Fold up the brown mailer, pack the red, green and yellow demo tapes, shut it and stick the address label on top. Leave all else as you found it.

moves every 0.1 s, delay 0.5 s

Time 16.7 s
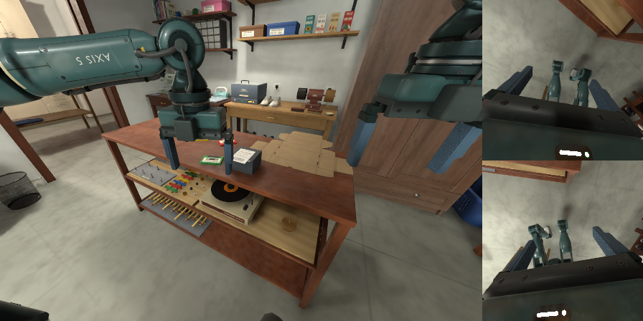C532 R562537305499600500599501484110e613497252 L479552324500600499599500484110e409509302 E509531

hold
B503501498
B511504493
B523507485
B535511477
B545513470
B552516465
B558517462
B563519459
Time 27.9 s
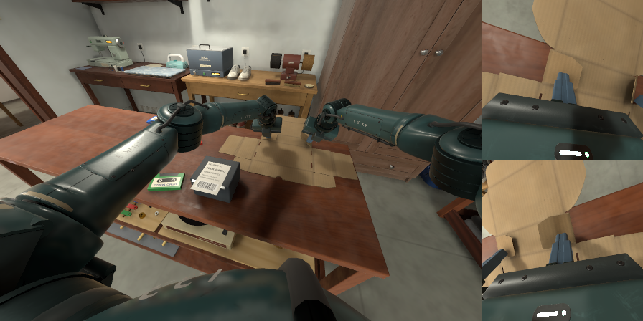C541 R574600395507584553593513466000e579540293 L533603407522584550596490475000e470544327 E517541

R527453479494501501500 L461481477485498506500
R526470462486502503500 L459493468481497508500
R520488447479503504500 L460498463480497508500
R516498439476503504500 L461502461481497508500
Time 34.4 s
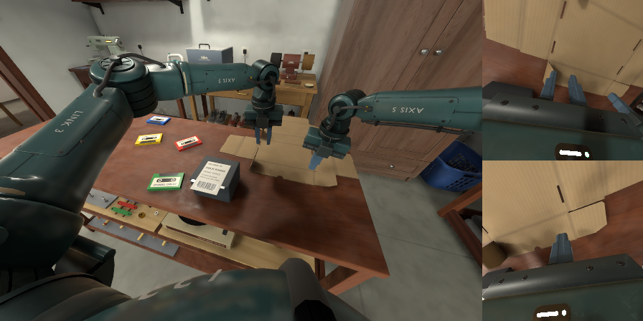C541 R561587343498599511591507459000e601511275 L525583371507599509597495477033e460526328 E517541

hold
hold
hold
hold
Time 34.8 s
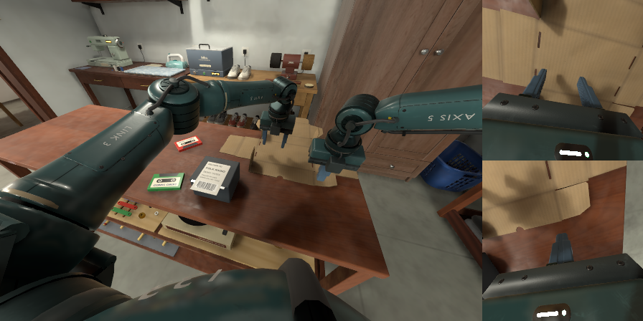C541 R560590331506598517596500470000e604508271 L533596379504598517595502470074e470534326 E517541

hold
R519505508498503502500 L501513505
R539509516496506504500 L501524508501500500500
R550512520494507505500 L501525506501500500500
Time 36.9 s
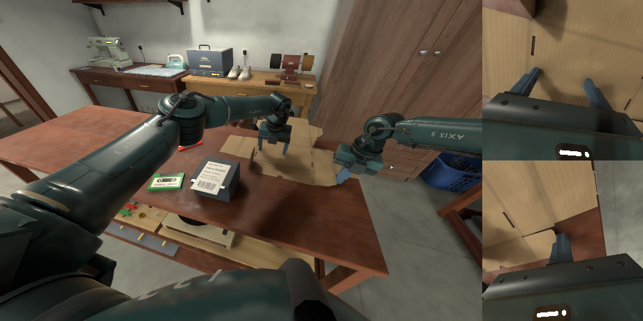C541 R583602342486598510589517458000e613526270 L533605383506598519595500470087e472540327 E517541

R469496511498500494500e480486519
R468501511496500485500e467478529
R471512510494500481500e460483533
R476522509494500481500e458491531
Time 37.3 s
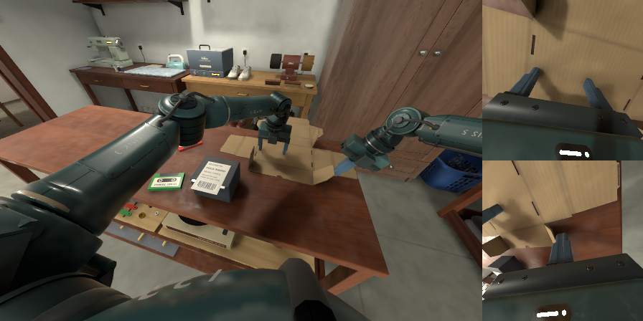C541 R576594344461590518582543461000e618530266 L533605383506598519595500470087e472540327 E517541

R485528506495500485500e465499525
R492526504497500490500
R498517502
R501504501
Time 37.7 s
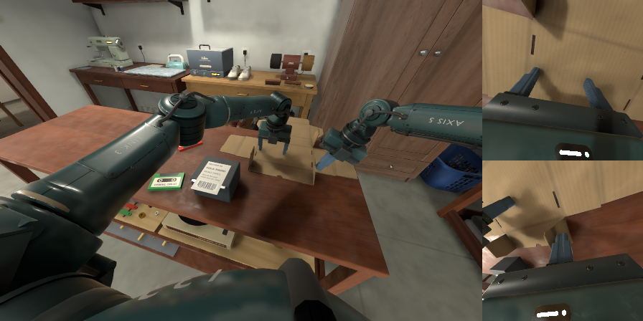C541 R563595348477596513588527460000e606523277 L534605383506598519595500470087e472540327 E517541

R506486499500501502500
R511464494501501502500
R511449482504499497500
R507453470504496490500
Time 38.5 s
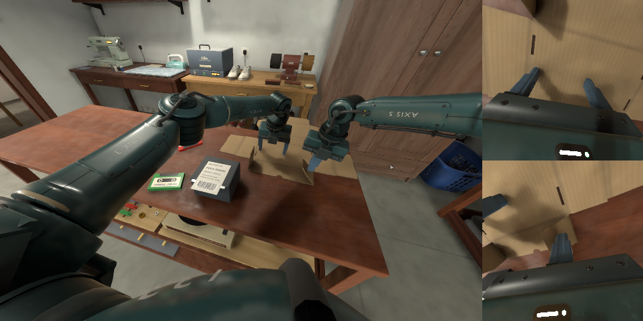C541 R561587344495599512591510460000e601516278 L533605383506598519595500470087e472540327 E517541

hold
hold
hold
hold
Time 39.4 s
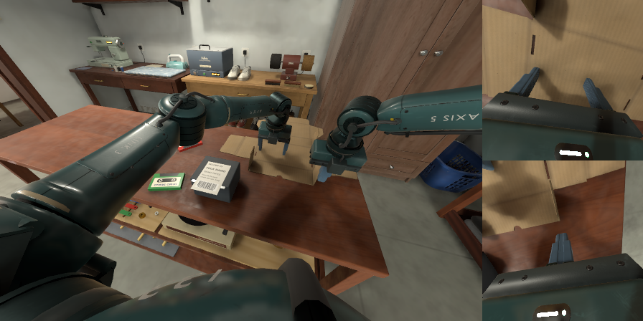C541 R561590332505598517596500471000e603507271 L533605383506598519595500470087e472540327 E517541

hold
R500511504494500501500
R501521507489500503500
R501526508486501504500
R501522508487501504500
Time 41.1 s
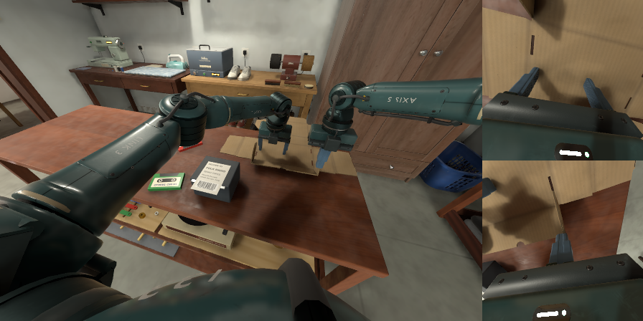C541 R565588348499600496595500470000e594519283 L534605383506598520596500471087e473540327 E517541

R505496515501500499500
R504479511504500499500
R506474519512500496500e501480494
R510483529519500494500e505481492 L498517495
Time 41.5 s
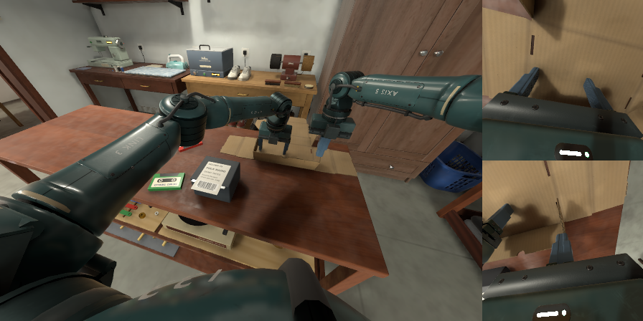C541 R568587359499600497595500470000e586524289 L534605383506598520596500471087e473540327 E517541

R511493535523500493500 L497517484
R512496537525500492500 L496518469
R511498537526500492500 L495518459
R510498535524499493500 L495519457
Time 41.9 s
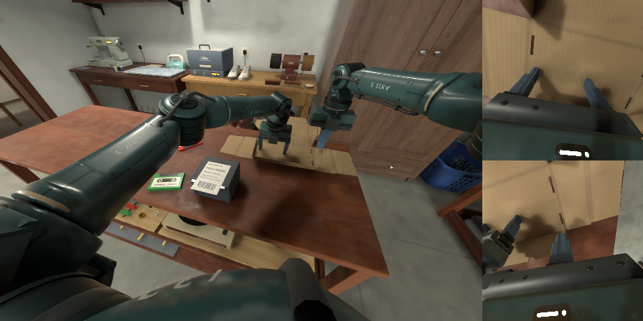C541 R570580364502600505595500470000e584522289 L534605383506598520596500471087e472540327 E517541

R506500522515499496500 L495519457e487494502
R502501509506500498500 L495519459e492494501
hold
L497519489
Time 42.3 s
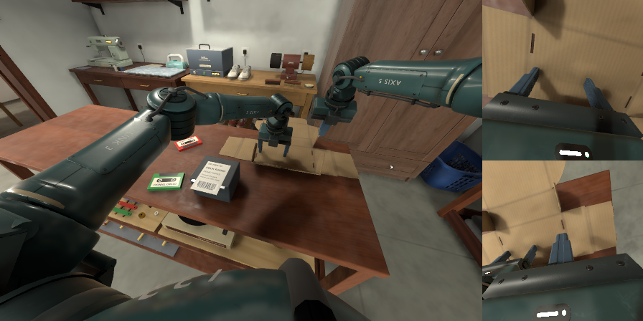C541 R575577379513591538595500469000e587517286 L533604375507597522596500472088e465536329 E517541

hold
hold
hold
hold
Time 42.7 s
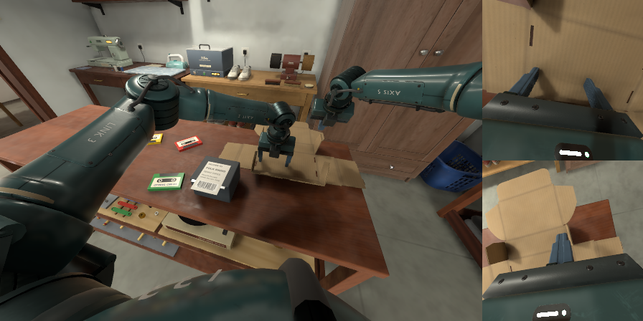C541 R577577384517585551595500469000e587517286 L532605363507597522596500472087e460532329 E517541

R506513502498498501530
R512524504496496501526
R513531507496496501500
R509530510497497501500
R505529512
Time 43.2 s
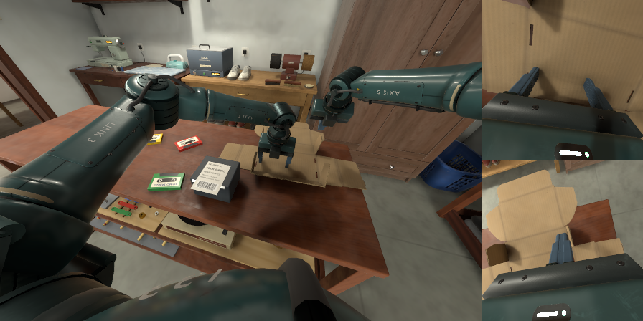C541 R577577384517585551595500469000e587517286 L532605363506598521596500472087e460532329 E517541

R503526513500500500496
R500517510500500500500
R498507505500500500496
hold
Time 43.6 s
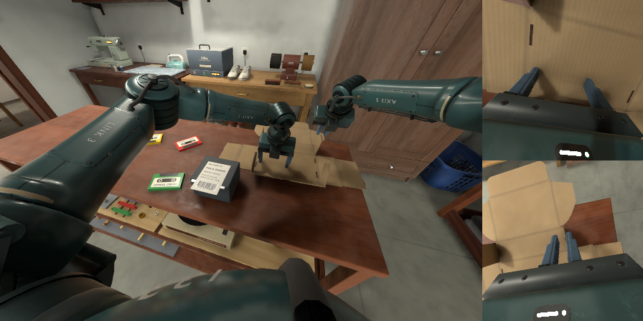C541 R581586386513587548597500474025e587526289 L532605363506598521596500472087e460532329 E517541

R500501501500500500496
hold
R501502501500500500496
hold
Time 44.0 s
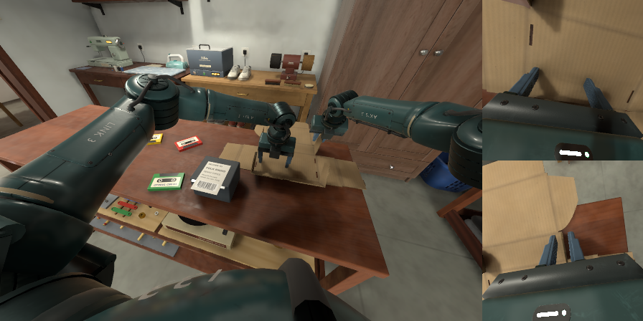C541 R581594390512587547597500475018e583533291 L532605363506598521596500472087e460532329 E517541

R500501502500500500497
R500501502
R500501501500500500497
hold
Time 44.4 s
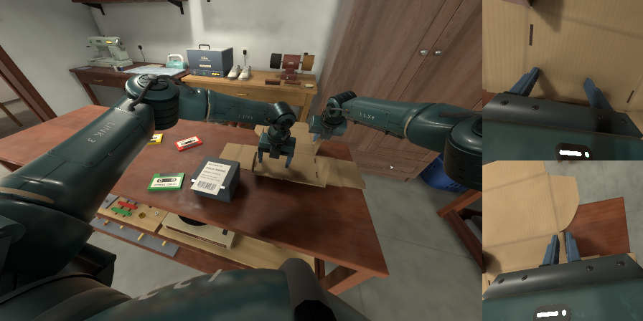C541 R581594390512587547597500475010e583533291 L532605363506598521596500472087e460532329 E517541

hold
R498496491496500501500
R495491481494500501500
R492489475492499502505
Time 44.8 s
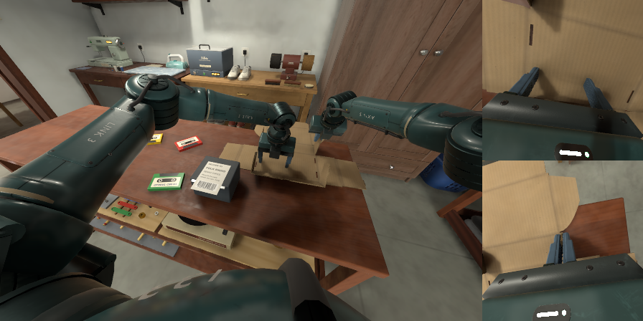C541 R581594390512587547597500475003e583533291 L532605363506598521596500472087e460532329 E517541

R491492472491498502500
R490497471491498503500
R489504470492498503505e513486491
R489511471492499503500e510489492 L497518498
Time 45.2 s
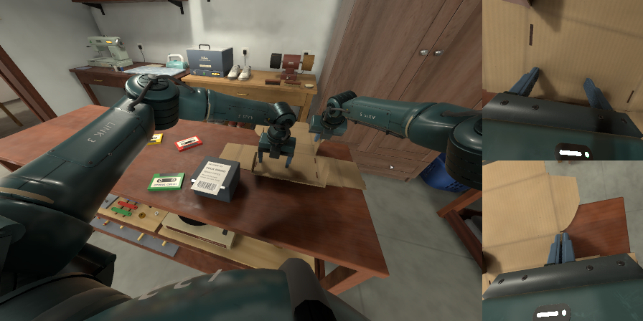C541 R581593388512588545596500473003e585530290 L532605363506598520596500471087e460532329 E517541

R490517472491499502500
R491523475491499502500
R492525479493498502500 L497514498499499503460
R495521486494498502500 L499495501498498503460
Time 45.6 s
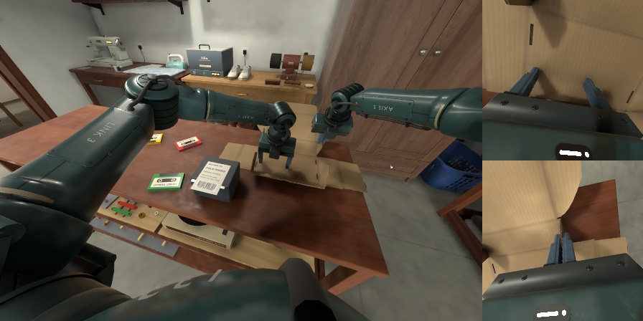C541 R579590377511592538596500473004e591523286 L532605363506598520595500470087e460532329 E517541

L500472504498497503460
L503449509499496501460
L502444509499493499460
L498455512500480496460
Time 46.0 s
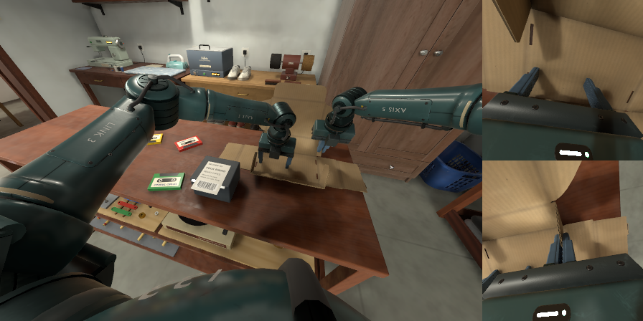C541 R576594368509595531596500473004e595521284 L532605363506598520595500470087e460532329 E517541

L493469515501468492460
L489485516501461489460
L487496516500459488500
L487502516500459488500
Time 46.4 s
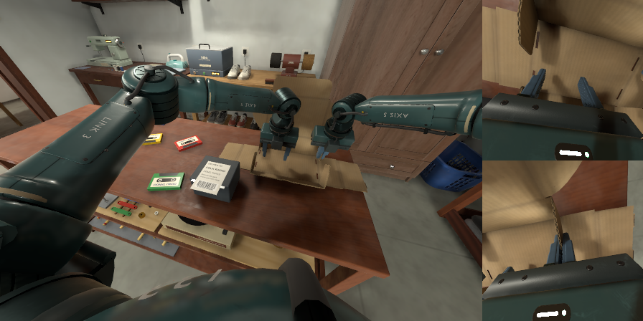C541 R575596365507596528597501474003e595521283 L532590364504598518597501474054e461525327 E517541

L487503515500459487500e487497501
L487503515499459487500
L487503515499459486500
L487503515499459486500
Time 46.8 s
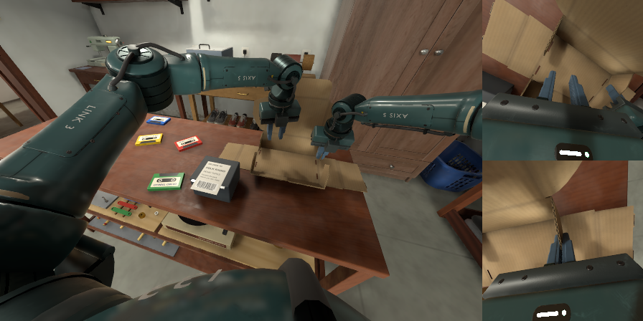C541 R575596365507596528597501474003e595521283 L529579370506598521597489520018e457521327 E517541

L488502513498462486500
L493501509499476491500
hold
L500501501500499500500
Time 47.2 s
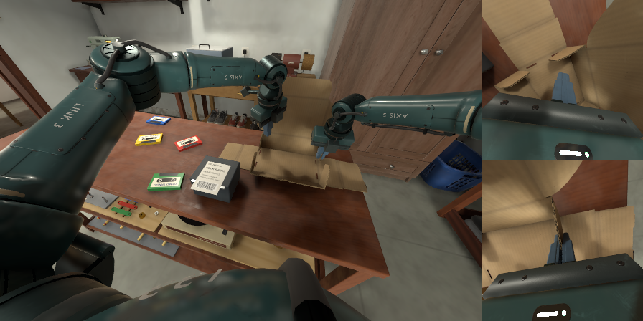C541 R575596365507596528597500474003e595521283 L523580377510596525565475571000e452521327 E517541

L501501500
hold
hold
hold
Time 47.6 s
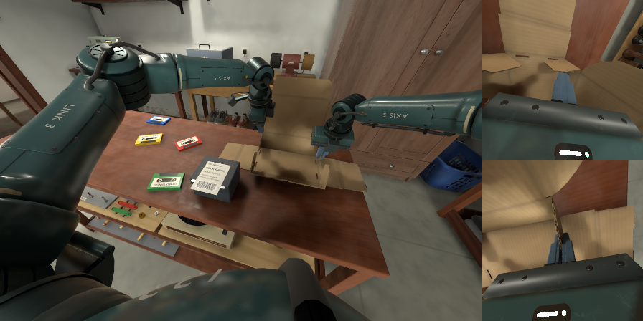C541 R575596365507596528597500474003e595521283 L519580381513595529525469592000e448521327 E517541

hold
hold
L500502501
hold
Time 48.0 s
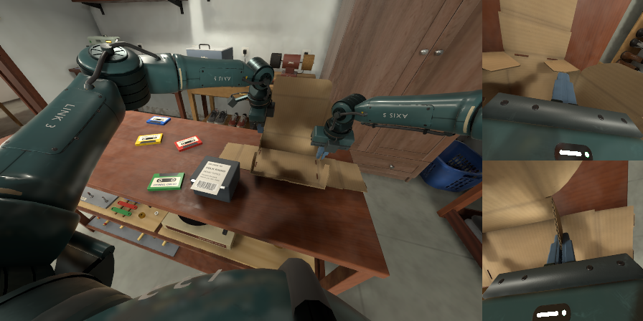C541 R575596365507596528597500474003e595521283 L520580381513595529525469592000e448521327 E517541

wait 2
R499506500499499500490 L502510506500501500500
L503519511500502500500
L503523509500502500500
L501518503
R499506499 L500511500
R499506499498499499511 L499511501
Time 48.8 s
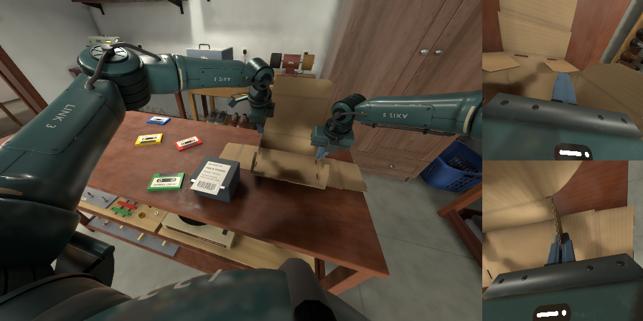C541 R575596365507596528597500474003e595521283 L520581381513595529525469592000e449522328 E517541

hold
R499504501498500500500
hold
R500499500 L499511500
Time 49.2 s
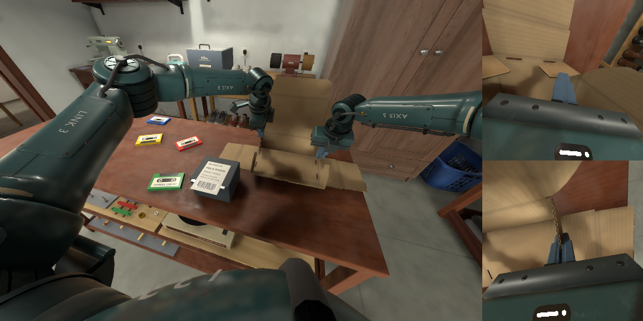C541 R575597365507596528597501474003e595521284 L521587384514595529526468591000e450525329 E517541

R499484496 L498512497
R498468492 L497514493
R497459490 L496515490
R497461489500503501525 L497516490
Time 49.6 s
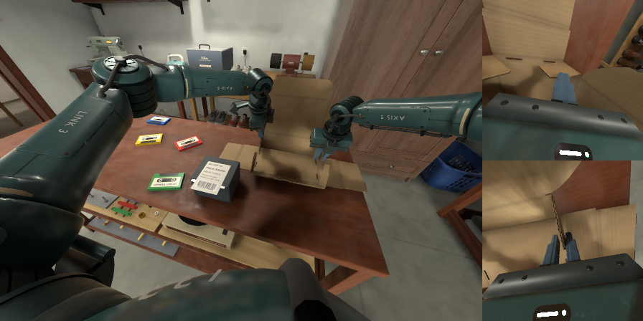C541 R574598365507596527597500474014e594522284 L521587384514595529526468591000e450525329 E517541

R498470486500517505500e504478487 L497516491
R497482484499530510500e502481488 L497515492
R497492484499539512500 L498513496
R497498484499542513500
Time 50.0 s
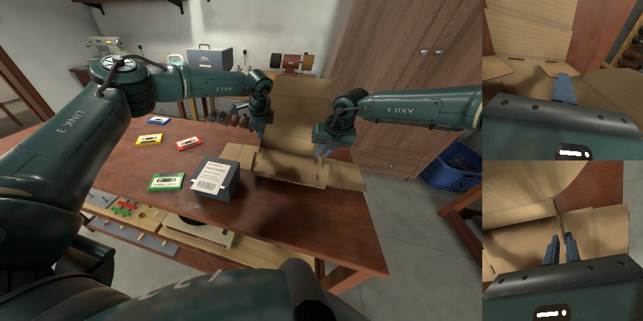C541 R574588362507596527597500475014e596515280 L520588382514595529526468591000e448525329 E517541

R497501484499543513500e509498493
R497502485499543512500 L499510499498500501500
R498501485498543511500
R497500485498543511500e505496493
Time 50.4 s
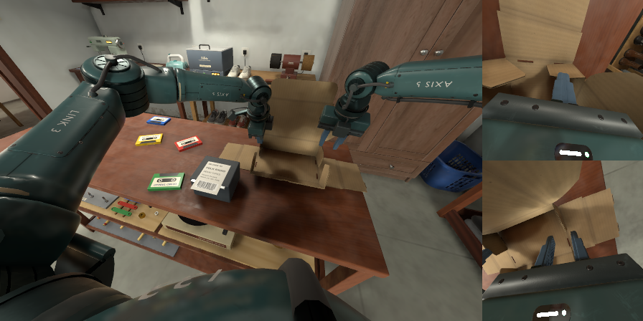C541 R572577356506597525585508448039e598507275 L519590378514594530526468591000e446525329 E517541

R497500485497544511500e508499492
R498501486497541510500
R498501492498526506500
hold
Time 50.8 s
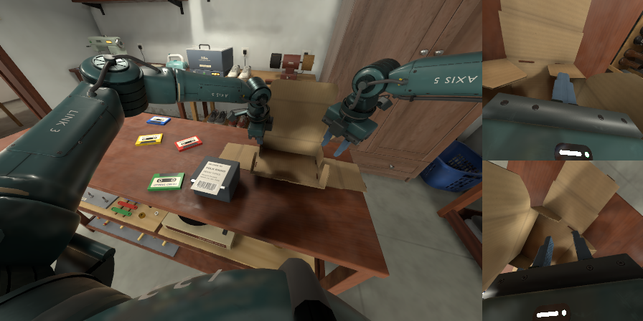C541 R571577349503598521536519408039e600505272 L519590378514595529526468591000e446525329 E517541

hold
R501501501500500500500
hold
hold
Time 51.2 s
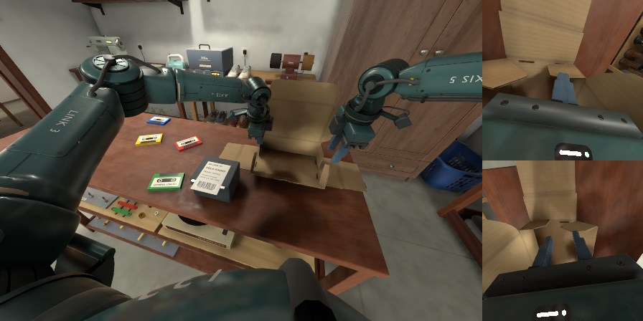C541 R569577342500599517474516405039e603504269 L519590378514594529526468591000e446525329 E517541

hold
hold
R500500501
hold
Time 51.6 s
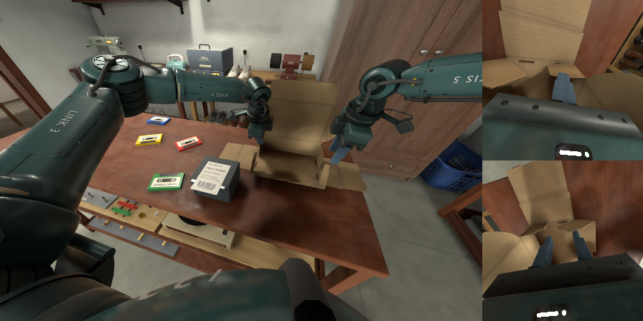C541 R570577342500599517472516405039e603504269 L519590378514594529526468591000e446525329 E517541

R499500500
hold
R500500501
hold
R500503501
R499512501
R498521502
R498521503
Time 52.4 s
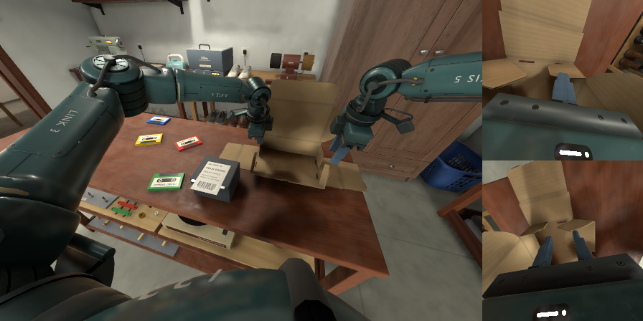C541 R569576342500599517472516405039e603504269 L519590378514594529526468591000e446525329 E517541

R500516505e502512506
R503509512e501515508
R505509520e497517512
R505511524e492515515
R505513524
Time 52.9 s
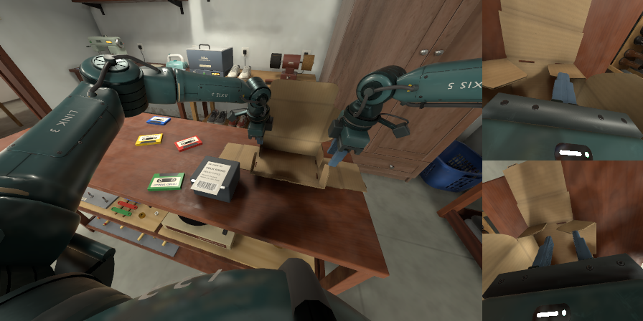C541 R569582342500599517472516405038e602506271 L519590378514594529526468591000e446525329 E517541

R505516523
R504518521
R503521515
R502523509
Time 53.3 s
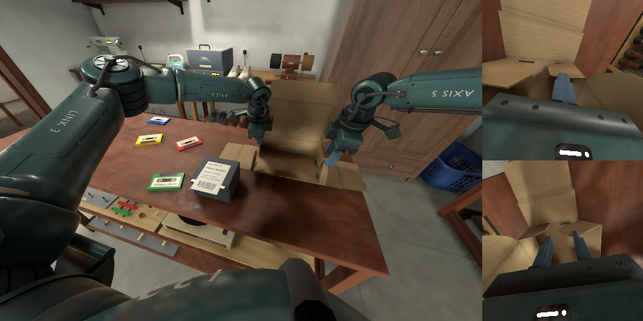C541 R570583348499599517472516405038e601512275 L519590378514594530526468591000e446525329 E517541

R500519503
L498510500
hold
hold
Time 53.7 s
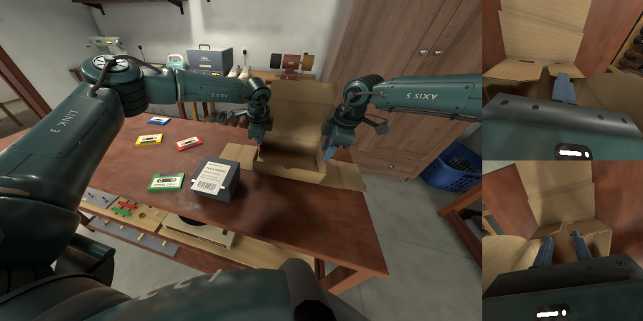C541 R572587357499599517472516405037e597518281 L520590378514594530526468591000e446525329 E517541

L497492499498501501500
L495477498498504503500
L488472499500516507500e491484495
L479481501500529511500e487489496
L473492503499537513500
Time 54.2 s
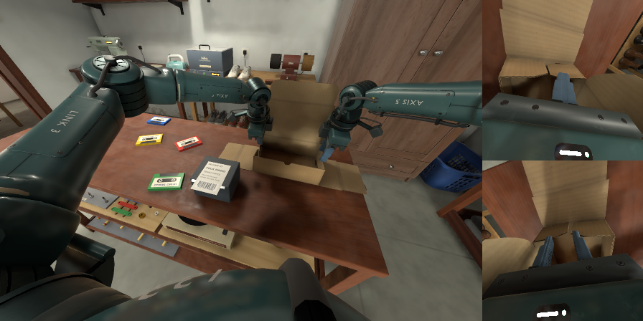C541 R573589359500599517472516405038e597519282 L520590378515594530526467591000e446525329 E517541

L472498504498541514500
L471502504498542514500
L471503504498542513500
L472502504498542511500
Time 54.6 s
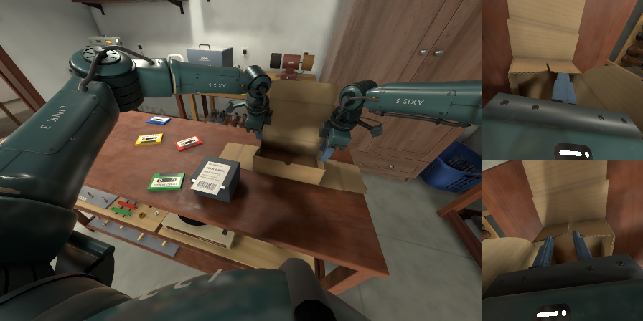C541 R572589359500599517472516405038e597519282 L516582377512595527543470585000e442520327 E517541

L470503505497542511500
L464511507497538510500
L458521510497532509500
L456530512498519506500e480510497
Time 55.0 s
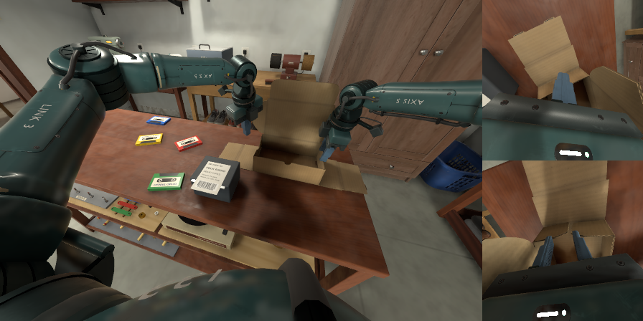C541 R573589359500599517472516405038e597519281 L502581378507598518591486540000e436522327 E517541

L460533513500508504500e482510497
L476523508e489509499
L492510503500500501500
hold
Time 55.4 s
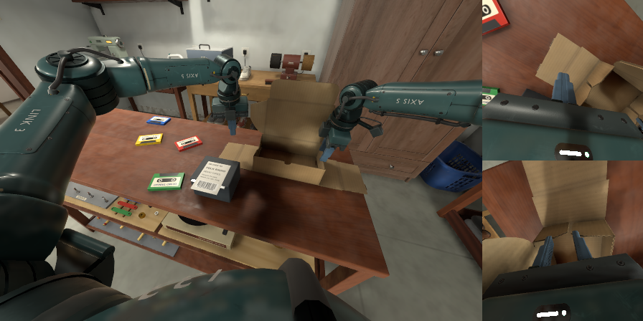C541 R572589359500599517472516405038e597519281 L489583380503599512600498492000e429525326 E517541

hold
L500501502
hold
hold
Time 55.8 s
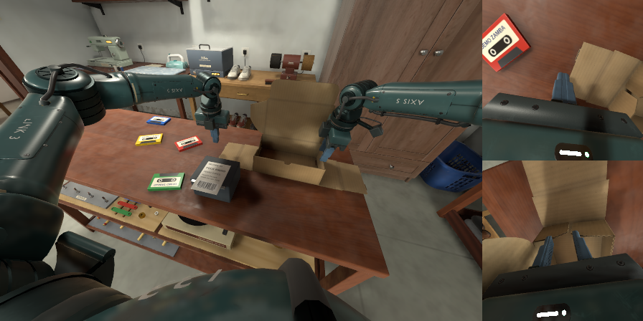C541 R573589359500599517472516405038e597519281 L476594384500599512598503480000e424529325 E517541

hold
hold
hold
L501502501
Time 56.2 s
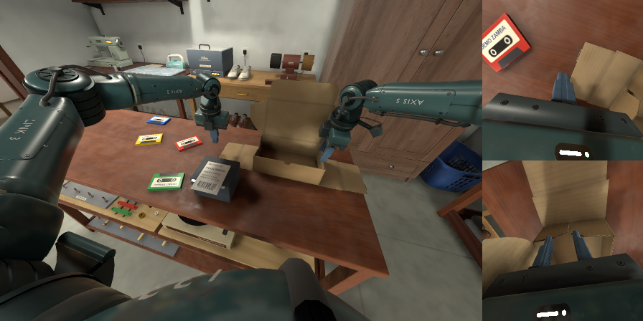C541 R573589359500599517472516405038e597519281 L476594384499599512598503480000e424529326 E517541

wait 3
L504519502
L506536502
L506536501
L504521501
L504510500
L506505499
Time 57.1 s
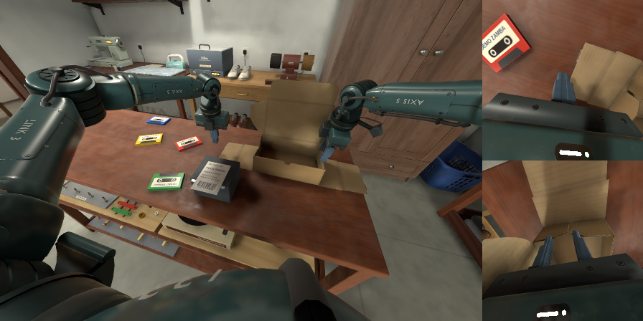C541 R573589359500599517472516405038e597519282 L477596384499599512598503480000e425530326 E517541

L510505498
L513505497499500498500
L511501498498501495500
L507496499497501492500
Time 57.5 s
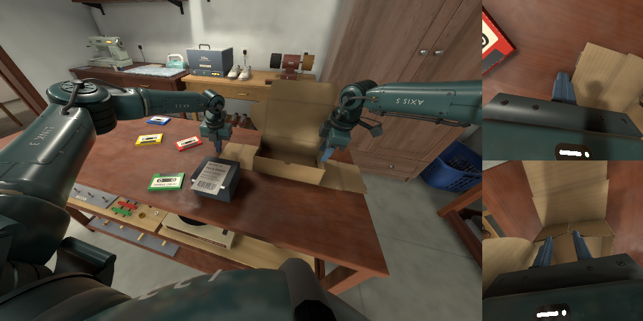C541 R573589359500599517472516405038e597519282 L478605384499599512598503480000e427534327 E517541

L508487498496500488500
L510479498495500483500
L513475497494500479500
L516474496493500477500
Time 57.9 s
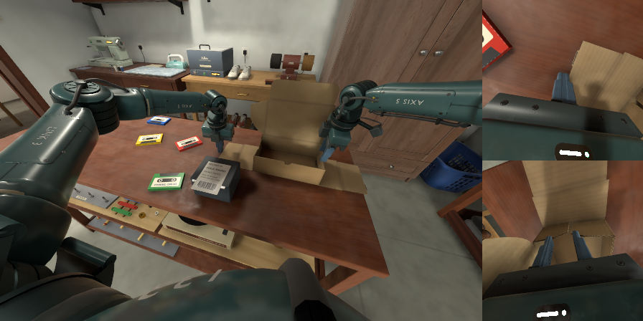C541 R573589359500599517472516405038e597519281 L480605383502599510598500480000e427534327 E517541

L521476494491498477500
L525483493491496477500
L523503493490495478500
L520523494490495479500e495524498
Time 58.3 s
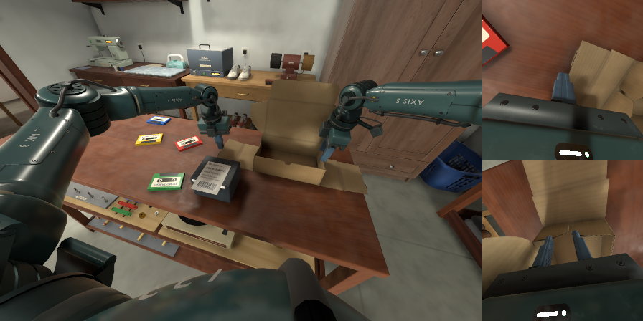C541 R573589359500599517472516405038e597519281 L483596383525597504595476482000e421535325 E517541

L517536495491496484500
R500512499 L515528497495497489500
L513509497497499494500
L511491497498499497500
